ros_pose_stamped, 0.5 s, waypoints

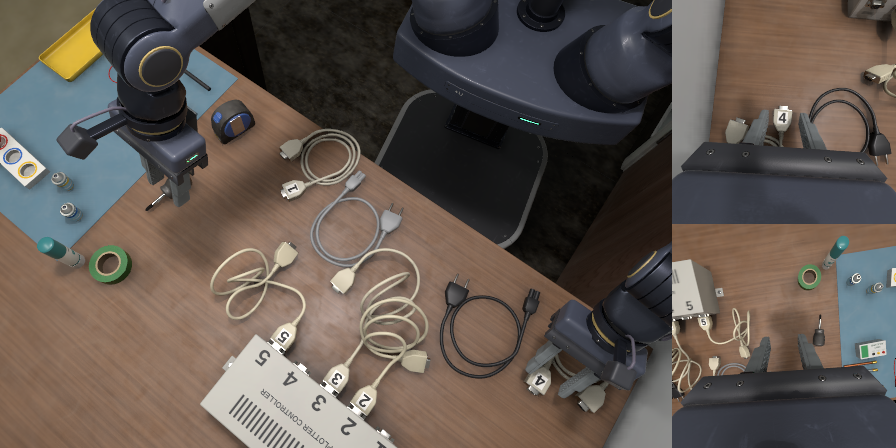R 620 -370 197, 27 -7 -96, -25 -97 0, 39. L 604 211 48, 49 -11 -86, -22 -98 0, 43. Camera 762 -58 771, -31 -15 -94, -43 90 0
right_pose: {position: {x: 0.6200, y: -0.3701, z: 0.1969}, orientation: {x: 0.982, y: -0.126, z: 0.140, w: 0.018}}
right_gripper: {position: 0.0389}
left_pose: {position: {x: 0.6039, y: 0.2111, z: 0.0477}, orientation: {x: 0.959, y: -0.107, z: 0.259, w: 0.027}}
left_gripper: {position: 0.0432}

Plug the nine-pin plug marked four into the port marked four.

right_pose: {position: {x: 0.6034, y: -0.4200, z: 0.2042}, orientation: {x: 0.983, y: -0.129, z: 0.129, w: 0.017}}
left_pose: {position: {x: 0.6041, y: 0.2109, z: 0.0472}, orientation: {x: 0.960, y: -0.107, z: 0.258, w: 0.027}}
